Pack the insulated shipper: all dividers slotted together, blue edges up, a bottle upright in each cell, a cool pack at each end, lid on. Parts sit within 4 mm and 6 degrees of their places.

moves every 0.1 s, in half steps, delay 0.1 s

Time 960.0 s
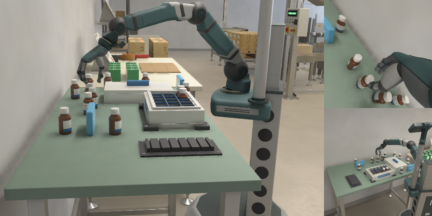C515 R433570614500600500409500459037t515521625i521572626m504573626e538504665

R500516500
R499530498
R499536498
R500532500t500507500i500494500m500494500
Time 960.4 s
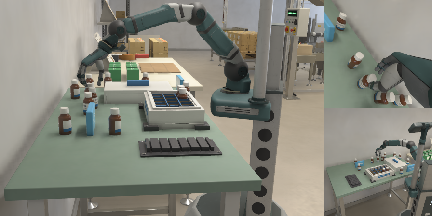C515 R433574614500600500409500459037t515521625i521572626m504573626e537505665

R501522502
R501514502t500507500i500494500m500494500
Rt500506500i500494500m500494500
Rt500503500i500496500m500494500
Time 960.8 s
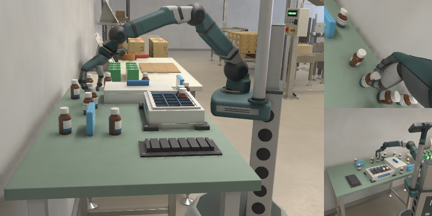C515 R433579614500600500409500459023t515528625i521566626m504566626e536506665

Rt500502499i500498499m500499499
Rt501507498i500496499m500499499
Rt501512496i500493498m500498498
Rt501514496i499491497m500496498
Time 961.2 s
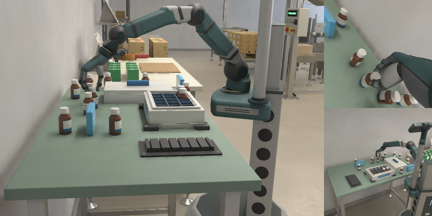C515 R433579614500600500409500459022t515528625i521565626m504565626e536506665

R500496500
R500476500m501495499
R504450499500498500500m501496499
R522428497i500491498
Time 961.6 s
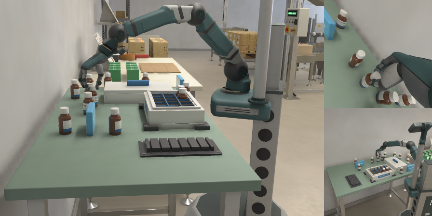C515 R433575614500600500409500459021t515529624i521565625m504564625e536506665

R543418496500496500500
R566428495500494500500
R585446492500492500500
R598466489502490499500
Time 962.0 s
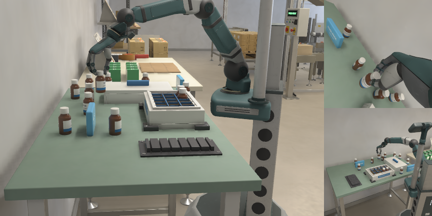C515 R444560613499600500410499456021t515529624i522565626m504565626e545498667

R602480488502490499500
R604492487501488497500
R606498486501488497500
R606500486499488498500
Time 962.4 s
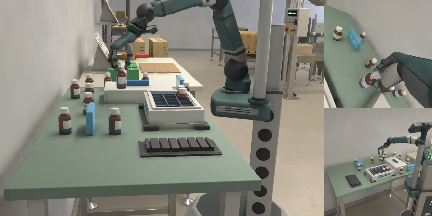C515 R468556610500600500415500448021t515529624i522565626m504565626e565488674

R608500486500486500500
R608500486502484499500
R607500485501484497500
R606500483501484497500
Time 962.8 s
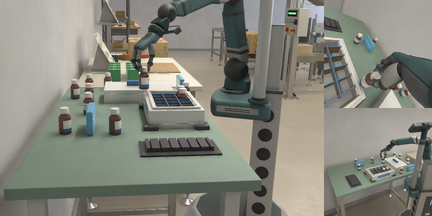C515 R488556608499600500420499440021t515529624i522565626m504565626e576485679

R604500484499484498500
R588500488499486498500
R566500491501488497500
R538500492
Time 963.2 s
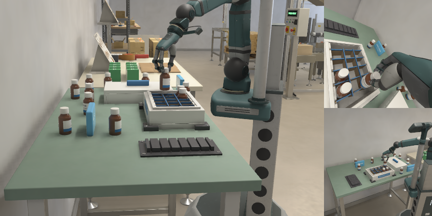C515 R507556606499600499427499432021t515529624i522565626m504565626e588483687

hold
hold
R501500497
hold
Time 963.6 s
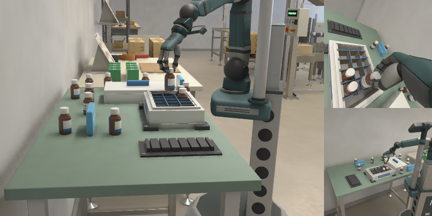C515 R510556606500600500428500430021t515529624i522565626m504565626e589483689

hold
hold
R500512500497500502500
R499524498496500505500t502512497
R500524500
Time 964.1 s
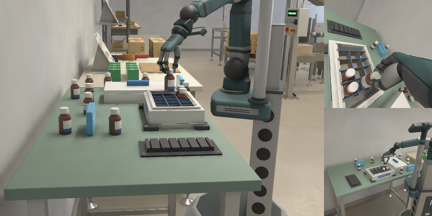C515 R510559605499600498428498430021t515529624i522565626m504565626e589483689

R500520500
R500518500
R500520500
R500530500
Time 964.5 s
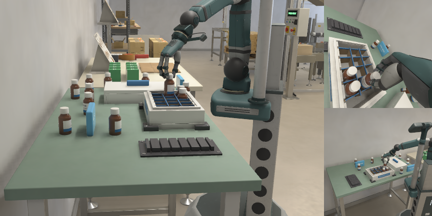C515 R510563605499600498428498430021t515529624i522565626m504564626e589483688

R501540502
R500542500
R500538500
R500526500
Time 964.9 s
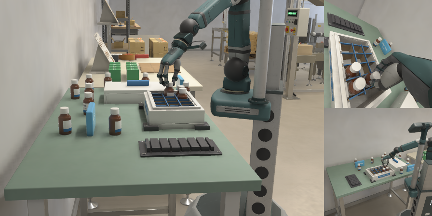C515 R510571605499600498428498430021t515529624i522565626m504564626e587483686

R500514500t501509498i499493498m500497499
Rt500503499i500498499m500499499
Rt500499500i500501500m500501500
Rt500497500i500503500m500503500
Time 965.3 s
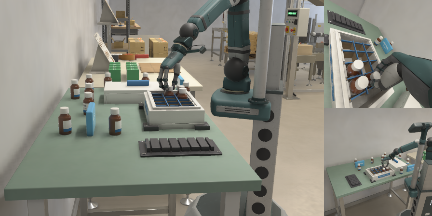C515 R510574605499600498428498430022t515528624i522565626m504565625e585483685

Rt500496500i500505500m500505500
hold
hold
hold
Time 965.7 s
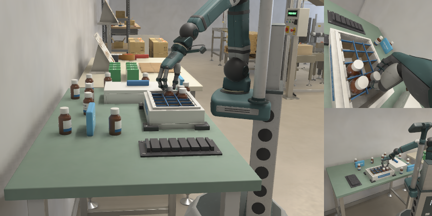C515 R510574605499600498428498430031t515524624i522570626m504570625e585483685

hold
Ri500499500
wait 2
R497474499t500497500i500503500m500503500
R486452497500502500500
R450460492500508500500
R412482486500512500500
